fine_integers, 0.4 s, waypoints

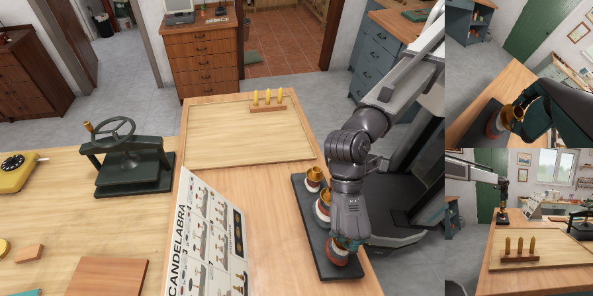R 445 634 939, -1 0 -100, -15 99 0, 20, tips 12 27 121, 24 62 123, 6 62 122, -8 28 65, -17 31 57. Base. Camera 650 913 1532, 17 -67 -72, -98 -15 -9
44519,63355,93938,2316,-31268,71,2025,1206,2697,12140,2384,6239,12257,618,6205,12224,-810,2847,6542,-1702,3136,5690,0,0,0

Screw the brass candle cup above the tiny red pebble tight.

44350,63157,93880,-11068,-29406,62,525,1805,4728,11436,2186,5264,11960,618,5139,11750,-811,2824,6302,-1648,3090,5799,-16,11,-2
